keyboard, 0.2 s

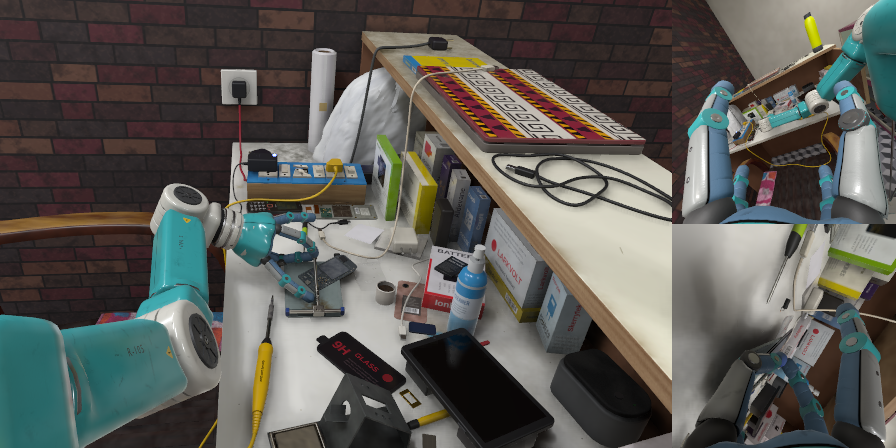R -10 483 720, 89 40 21, 45 -84 -31, 0, tips 0 -5 121, 75 0 122, 0 5 122, -79 0 119. L -568 200 388, 97 7 22, 23 -30 -92, 126, tips 0 73 123, 73 0 123, 0 -73 123, -73 0 123. Camera 528, 3 51 86, 100 -7 0

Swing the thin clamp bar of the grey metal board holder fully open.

R> f2 w1 k1 l1 L> d2 w4
